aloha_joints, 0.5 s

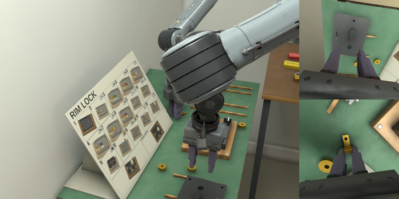R joints 66 23 -108 81 -59 -18 97, 431 -122 15, 0 0 -100, -77 63 0, 17. L joints 83 59 -124 133 -61 -29 63, 257 265 132, 0 0 -100, 100 -7 0, 40. Torso joints 593. Base. Camera 124 1078 826, 27 -81 -52, -95 -31 -2
[1.444, 1.038, -2.157, 2.325, -1.063, -0.509, 1.101, 0.42, 1.151, 0.394, -1.887, 1.422, -1.035, -0.314, 1.692, 0.19, 0.593, 0.000, 0.000, 0.000]

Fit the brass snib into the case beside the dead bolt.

[1.443, 1.038, -2.157, 2.324, -1.061, -0.509, 1.099, 0.42, 1.219, 0.422, -1.885, 1.523, -1.095, -0.301, 1.741, 0.00, 0.594, 0.000, 0.000, 0.000]
